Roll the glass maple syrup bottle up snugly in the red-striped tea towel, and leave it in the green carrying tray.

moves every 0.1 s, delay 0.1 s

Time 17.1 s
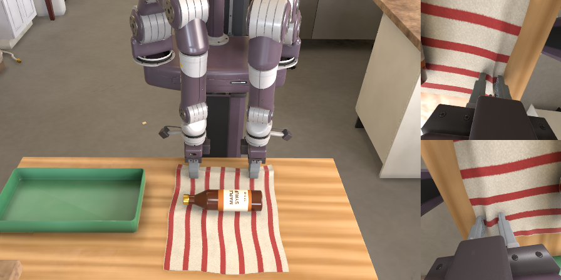C539 R491711470500600500498500400020e488584476 L537711471500600501501499600020e534585460

R500504496499500500490 L500503494499500500490
R500504495500500500490 L500503494499500500494
R500504495500500500495 L500503494499500500495
R500504495 L500502494
hold
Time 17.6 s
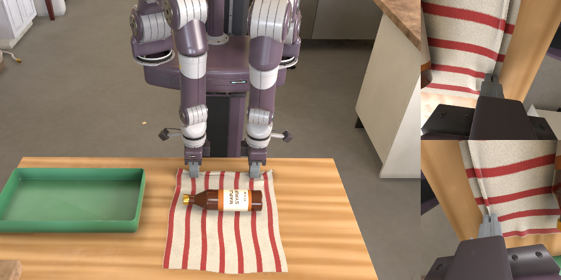C539 R491711468500600500499500400002e488584475 L537711468500600500501500600002e535584460

hold
L500503499
hold
hold
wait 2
R499489497 L500488496
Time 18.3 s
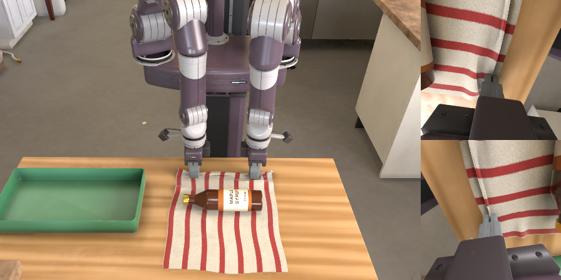C539 R491711467500600500499500400002e488584474 L537711468500600500501500600002e535584460

R499475491 L500473490
R499468482 L499468481
R499469474 L499469474
R499473467500500500500 L499473467
R499478464 L499478464
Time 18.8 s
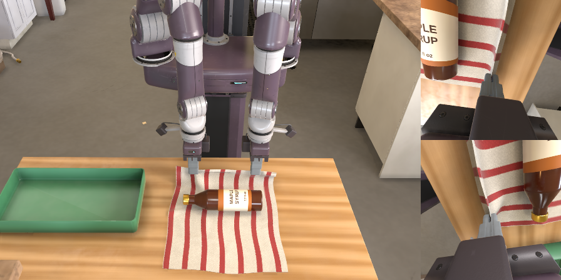C539 R491698458500600500498500400002e482573476 L537698458500600500501500600002e539570465

R500485462 L499484462
R500491462e497501482 L499490463e504498500
R500495463e500501487 L500495463e504506493
R500499465e497510484 L500498464e502505495
R499502468e499507491 L499502468e502513488
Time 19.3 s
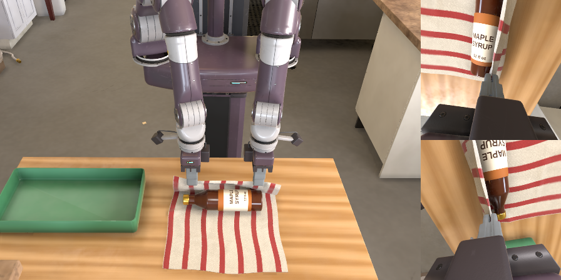C539 R491692438500600500499500400002e480574469 L537693438500600500501500600002e542570463

R499506472e498516485 L499506472e500508493
R500509477 L499509477e500518488
R500513482 L499513483e500519489
R500513487 L499514488e501517490
R500514492 L500514492e500515492
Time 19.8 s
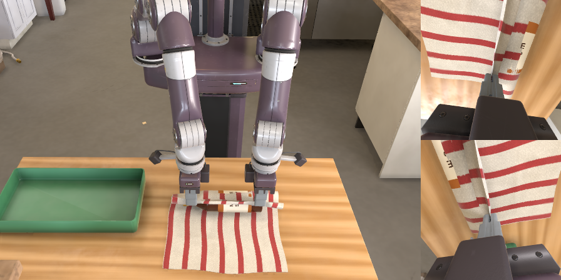C539 R490696426500600501498501400002e480581463 L537697426500600501501499600002e542577459

R500509497 L500508496e501509495
R499502500499500499511 L500502499499500500511e501503498
R499499499 L500499499e499502499
R500499496500500500518 L499499497500500500524e501503498
R500499495 L499499495e500505497
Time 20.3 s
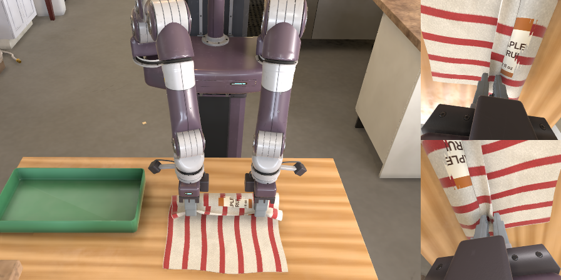C539 R490700423500600500498500400013e479585461 L537701423500600500501500600013e542581456

R500497495 L500497495e501501499
R501484499 L502484500e504489505
R503471505499500500504 L505468504500500500511e506476512
R513474521 L515461509e512470515
R523486536500500500504 L526463513500500500516e518470516
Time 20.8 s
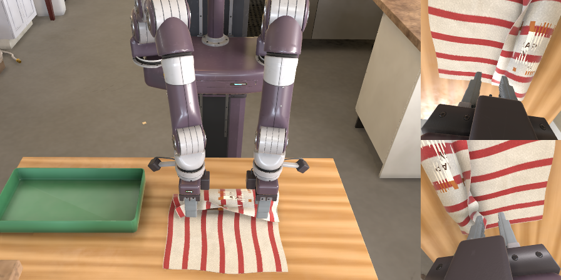C539 R491694421500600500498500400030e479581462 L537694421500600500501500600037e543577459

R529495543 L537471514e523475515
R530499545501500500503e512494512 L544477515500500500517e526479513
R530501545 L545481516
R530503542 L545481517501500499516
R529510529 L544482517
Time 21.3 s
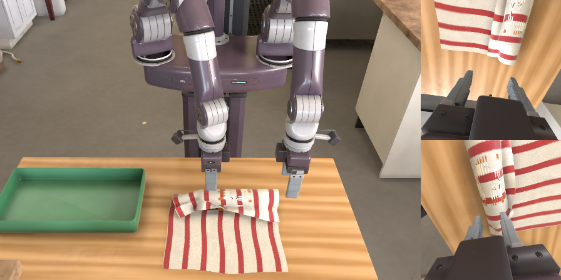C539 R505691442500600499499499400037e489573473 L556679428499600499501501600070e555563467

R528518515 L541482516501500499508
R524521505 L534486513
R518518499 L524490509
R509510498 L512494505500500499500
hold
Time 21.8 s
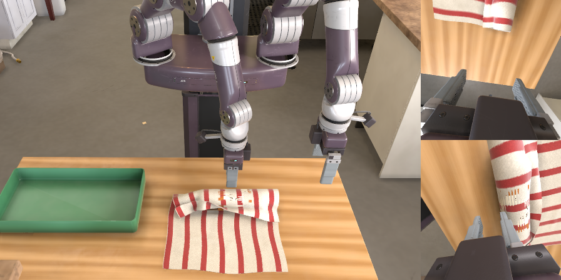C539 R518699449500600500499500400037e499580475 L575672435499600500501500600094e566557474

R499500501
hold
hold
hold
hold
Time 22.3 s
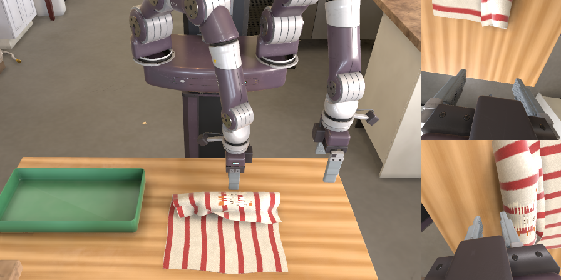C539 R519700449500600500499500400037e500581475 L576671436500600500501500600094e566556475

R499498492
R498496482 L499499501
R498494477
R499494475
R499495475
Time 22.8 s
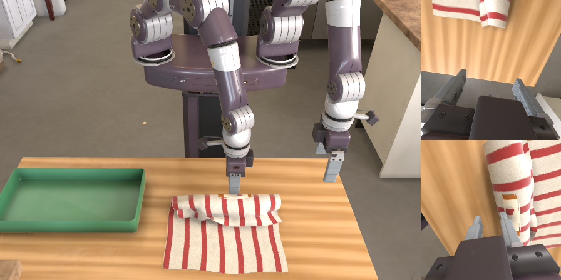C539 R519699443500600500499500400037e498582472 L576671436500600500501500600094e566556475

R498497476
R498500475
R498502475
R498504475
R498506476
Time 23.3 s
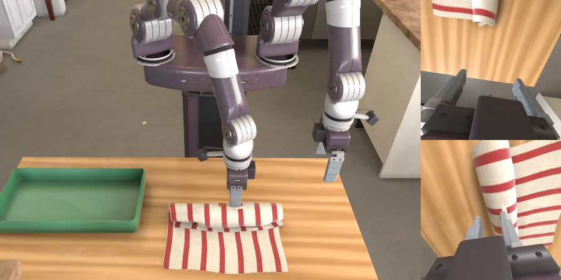C539 R519697429500600500499500400037e496586467 L576671436500600500501500600094e566556475

R498506477
R498506477
R498504477
R498499477
R498499478
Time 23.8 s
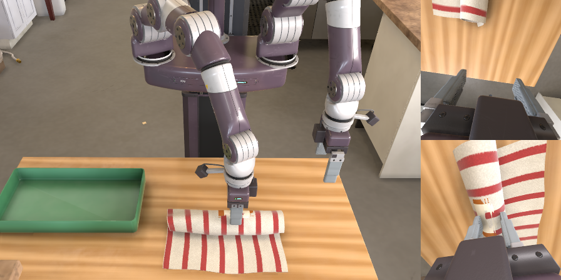C539 R518697415500600500498500400037e495594462 L576671435500600500501500600094e566556475

R499500480
R499496485497500500500
R499489493493500500500
R499483510489500500500
R499483530487501501500
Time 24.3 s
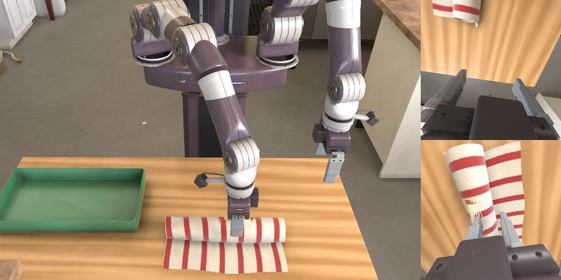C539 R518695406500600496498496400037e494597460 L576671435500600500501500600094e566556475

R499488545487501501500
R499497549489500501500
R499511540493500500500
R499522526496500500500
R499527512
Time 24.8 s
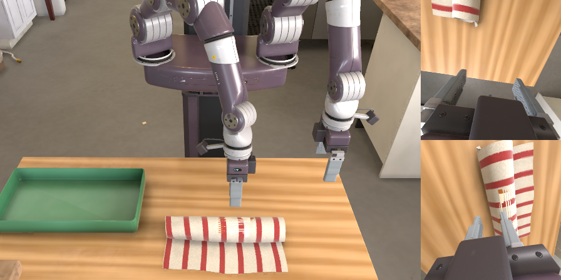C539 R519692425500597476498476403037e497580473 L576671436500600500501500600094e566556475

R499525503
R499514500
R499504501499500500500
hold
hold
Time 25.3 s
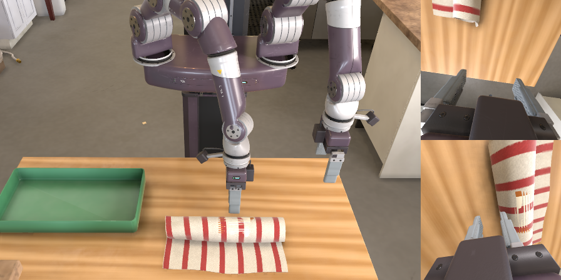C539 R519702428499597474498474403037e499587473 L576671435500600500501500600094e566556475

R499498491
R498497482
R498495478
R499493477
R499494476
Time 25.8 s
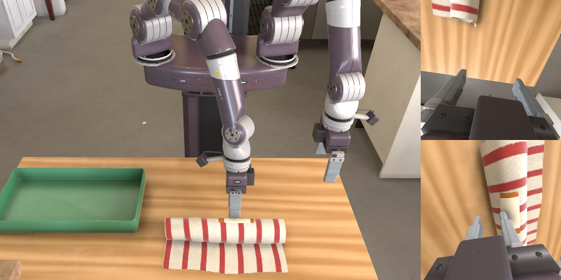C539 R518701422499597474498474403037e498587470 L576671435500600500501500600094e566556475

R499495476
R498497476
R499499476
R499501476
R499503476
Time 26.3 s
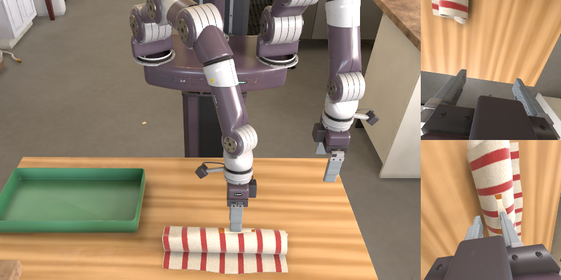C539 R518698407499596473498473404037e496592464 L576671436500600500501500600094e566556475

R499501477
R498498478501500500500
R499495478
R499493477
R499495476
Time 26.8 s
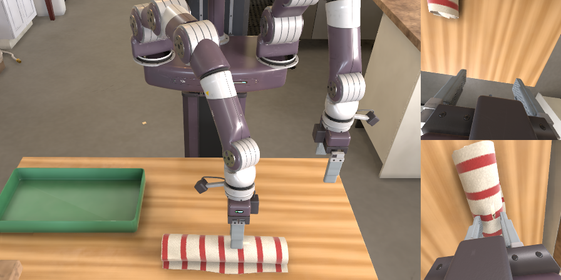C539 R518697395499597474498474403037e494599460 L576671435500600500501500600094e566556475

R499497476
R499499479499500499500
R499499484
R499493490
R499486497500500500500
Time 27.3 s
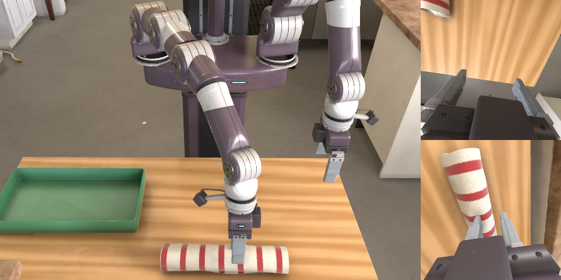C539 R518695384499597474498474403037e493609456 L576671435500600500501500600094e566556475

R499483507502500500500
R498487518504499500540
R498494523505499500540
R498500523505500500540
R498502515504501500517
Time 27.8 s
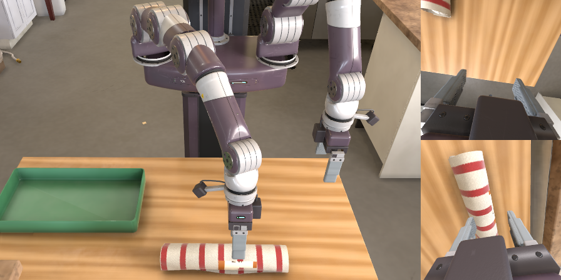C539 R518689388500598479499479402077e492602457 L576671436500600500501500600094e566556475

hold
R499499502
hold
hold
hold
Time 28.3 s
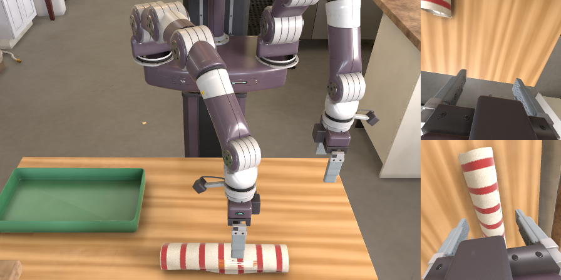C539 R517690392499598482498482402094e493600458 L576671435500600500501500600094e566556475

R499512503500499499500
R499525504
R499530502
R499530499
R499527497
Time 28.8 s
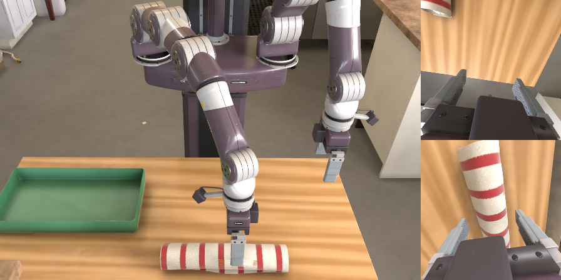C539 R518700392500599483499483401094e493606457 L576671435500600500501500600094e566556475

R499522497
R499513499
hold
R499498501
R499498502500500500460
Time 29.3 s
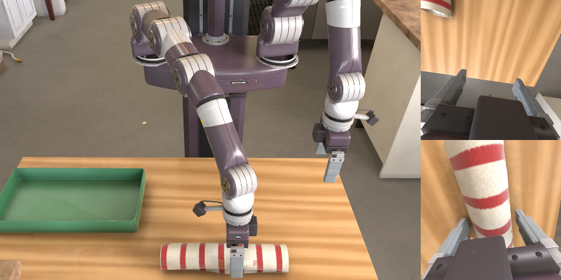C539 R518708391500599483499483402094e493616456 L576671435500600500501500600094e566556475

R499498501500500500460
R499499501500500500460
R499500502500500500490
R499498502500500500490
R499486503500500500490
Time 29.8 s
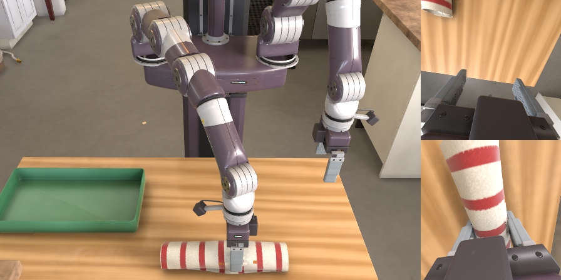C539 R518708391500598483499483402060e493616456 L576671436500600500501500600094e566556475

R499472504
R499458503
R499450505
R499450505
R499455505
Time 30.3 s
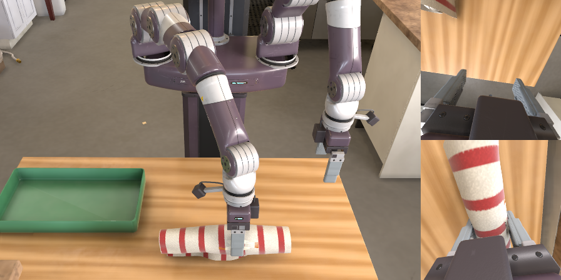C539 R518691393501598483499483402060e493602457 L576671435500600500501500600094e566556475

R499466504
R499475503
R498486503
hold
hold
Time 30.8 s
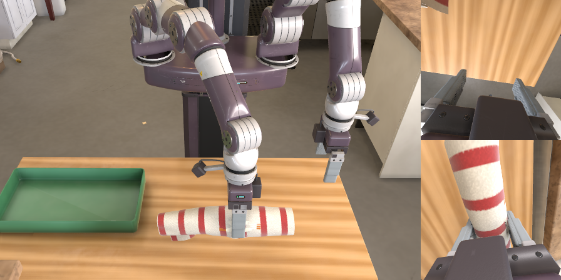C539 R517679394500599483499483401060e492590460 L576671435500600500501500600094e566556475

hold
R482497504
R464497507
R450496509
R446496509
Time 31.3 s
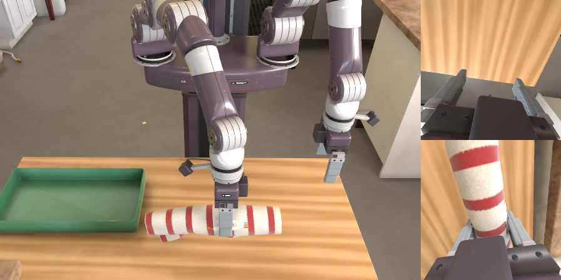C539 R505679396501598482499482402060e485584461 L576671435500600500501500600094e566556475

R444497509501500501500
R445497510
R446497510
R446497510501500501500
R446496509
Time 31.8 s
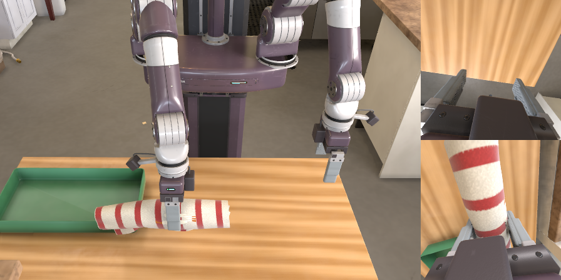C539 R479679400501599483499483401060e472577461 L576671435500600500501500600094e566556475

R445496509
R445497510
R446497510501501501500
R446497510
R445496509
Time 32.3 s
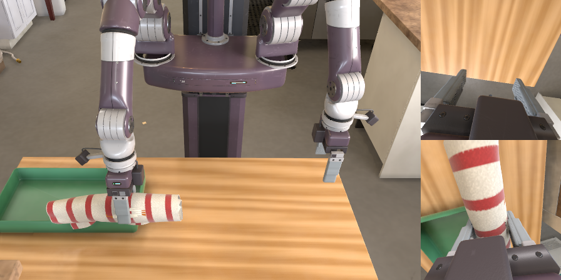C539 R451679404501599485498485401060e456574463 L576671435500600500501500600094e566556475

R446497509
R447497509500500501500
R447496509
R450496509
R459497507
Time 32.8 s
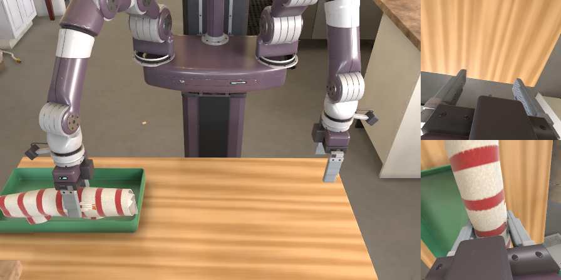C539 R422679409501599486498486401060e440574465 L576671435500600500501500600094e566556475

R471497506500500501500
R485496503
hold
hold
hold
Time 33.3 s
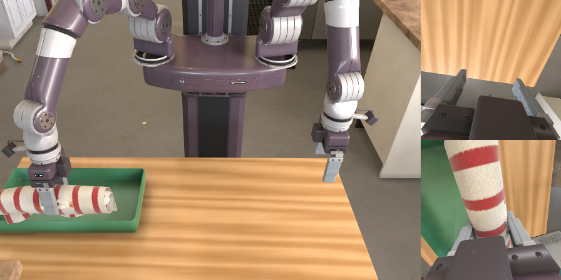C539 R412679410500599486498486401060e433576466 L576671435500600500501500600094e566556475

hold
hold
R501496502
R502496501
R502496501
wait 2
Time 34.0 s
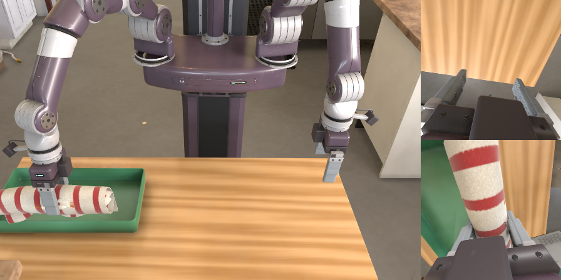C539 R412679410500599486498486401060e433576466 L576671435500600500501500600094e566556475

hold
R501509512500500501500
R501521522
R500529529
R499528529
R501527531
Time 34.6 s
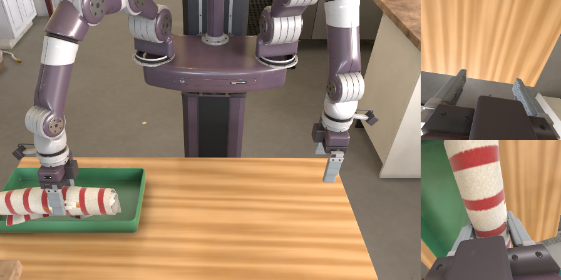C539 R412691420500599486498486401060e431579467 L576671435500600500501500600094e566556475

R501522530
R501520529
R501518529
R501513528500500501500e493504502 Le500501500
R500509526
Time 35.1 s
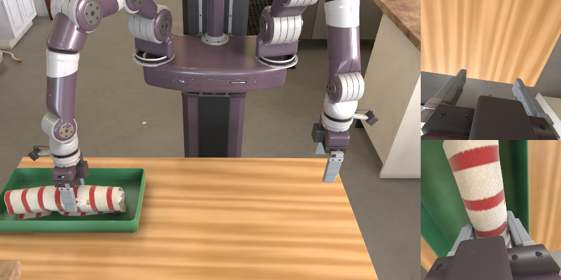C539 R412702433500599486498486401060e428583469 L576671435500600500501500600094e566556475

R500506523
R501504519
R502503513
R501503508
R500501503
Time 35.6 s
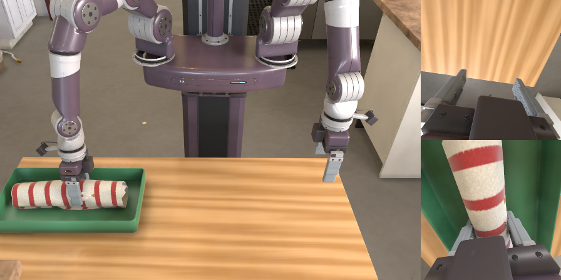C539 R412707442500599486499486401060e426584472 L576671436500600500501500600094e566556475

hold
hold
hold
R501501502500500500528
hold
hold
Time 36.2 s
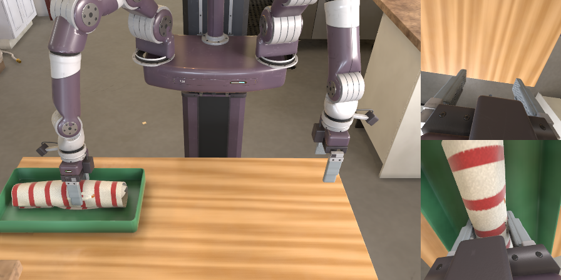C539 R412707442499599485499485401065e426585472 L576671436500600500501500600094e566556475

hold
hold
R500490502
R500477504
R501463505
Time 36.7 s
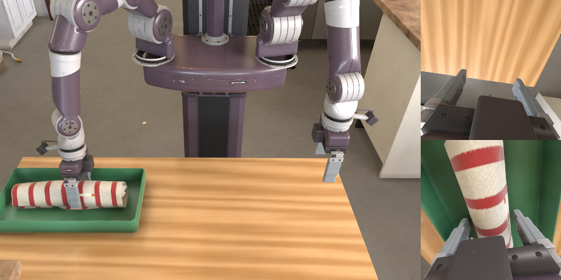C539 R412703443499599486499486401088e427581474 L576671435500600500501500600094e566556475

R501455505
R501449504
R501447503
R501452503
R501464503
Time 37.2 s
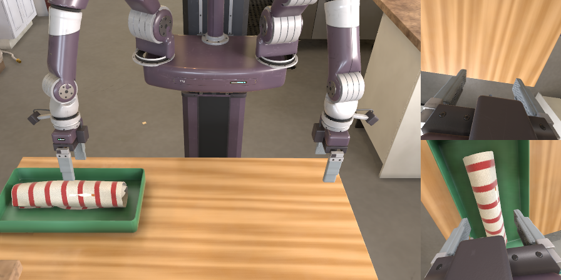C539 R413680444499599485499485401088e431564481 L576671436500600500501500600094e566556475

R500479502
R500491501
R500498501501500499500
hold
hold
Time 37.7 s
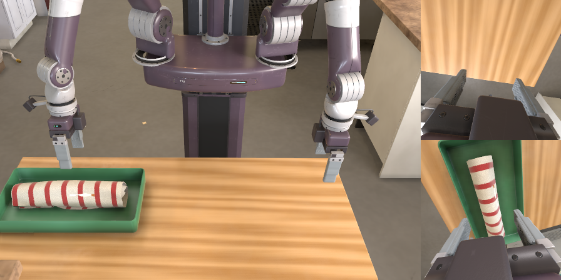C539 R413672445500599486499486401088e434558486 L576671435500600500501500600094e566556475

hold
hold
hold
hold
hold
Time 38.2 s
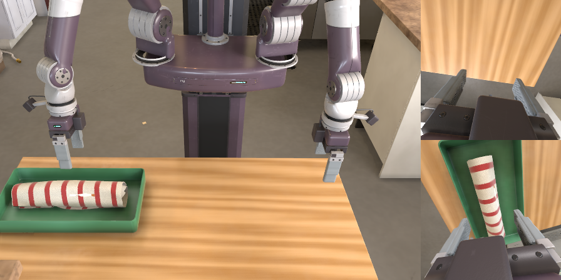C539 R413672445500599486499486401088e433558486 L576671436500600500501500600094e566556475

hold
hold
hold
hold
hold
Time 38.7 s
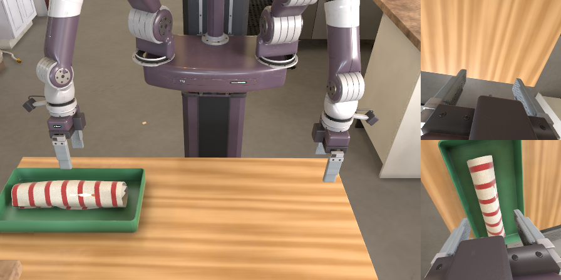C539 R413672445500599486499486401088e433558486 L576671435500600500501500600094e566556475

done
